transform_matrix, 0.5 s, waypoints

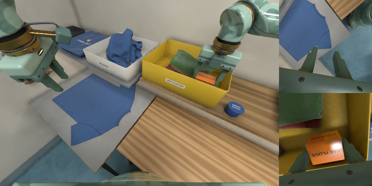R 432 -261 538, 0 0 -100, -56 -83 0, 69. L 340 234 607, 21 1 -98, -98 0 -21, 36. Base. Head 0 48. Camera 98 0 826, 67 0 -74, 0 -100 0
right matrix: 0.832 -0.555 -0.002 0.432 -0.555 -0.832 0.004 -0.261 -0.004 -0.002 -1.000 0.538; gripper: 0.069
left matrix: 0.002 -0.978 0.209 0.340 -1.000 -0.001 0.007 0.234 -0.006 -0.209 -0.978 0.607; gripper: 0.036
base: 0.000 0.000 0.000
head: 0.000 0.836

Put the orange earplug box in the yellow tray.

right matrix: 0.827 -0.563 0.008 0.432 -0.563 -0.827 0.005 -0.261 0.004 -0.009 -1.000 0.500; gripper: 0.067
left matrix: -0.006 -0.977 0.212 0.340 -1.000 0.005 -0.005 0.234 0.004 -0.212 -0.977 0.607
